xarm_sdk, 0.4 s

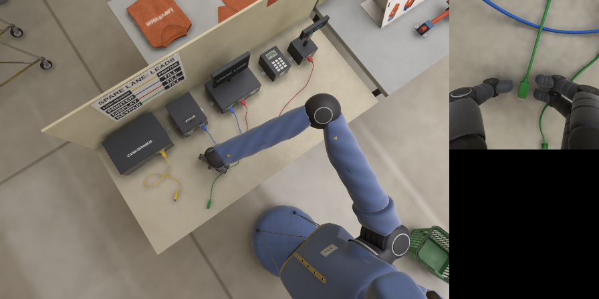R 775 32 3, -1 5 -100, -94 -35 0, 36, tips 0 -30 159, 15 28 160, -15 28 160. Base. Camera 633 99 1339, 12 -12 -99, -69 -72 1
arm.set_servo_cartesian([775.5, 31.7, 3.2, -179.8, 2.8, -69.3])
arm.set_gripper_position(200)
arm.move_thumb(0.0, -30.1, 158.5)
arm.move_index(15.2, 28.1, 159.6)
arm.move_middle(-15.2, 28.3, 160.1)
base.move(0.0, 0.0, 0.0)

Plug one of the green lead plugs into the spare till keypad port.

arm.set_servo_cartesian([775.6, 31.7, 2.9, -179.7, 2.8, -69.3])
arm.set_gripper_position(129)
arm.move_thumb(0.0, -24.1, 158.5)
arm.move_index(15.2, 21.6, 159.5)
arm.move_middle(-15.2, 20.6, 160.1)
